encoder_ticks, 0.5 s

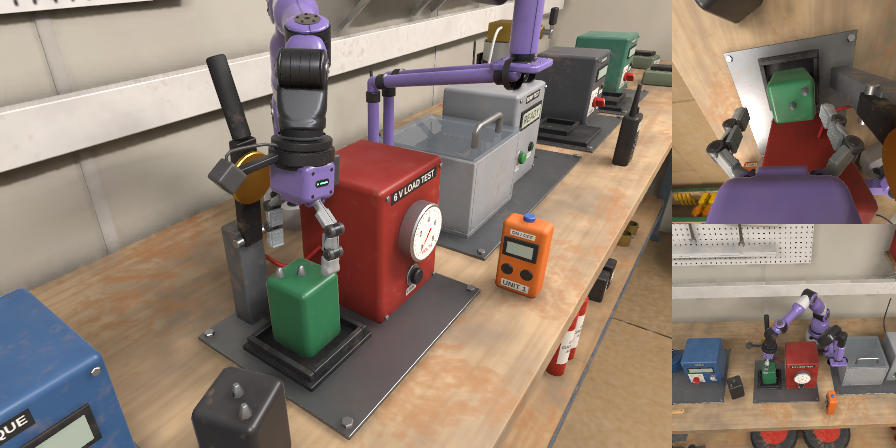R joints -49 29 78 14 66 -139, 288 279 993, 14 2 -99, -10 -99 -3, 82. Camera 612 613 1287, -67 -57 -48, -63 77 -4
1493,2377,2935,2205,2804,471,82

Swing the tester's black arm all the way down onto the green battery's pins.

1546,2318,2740,2048,3028,938,49
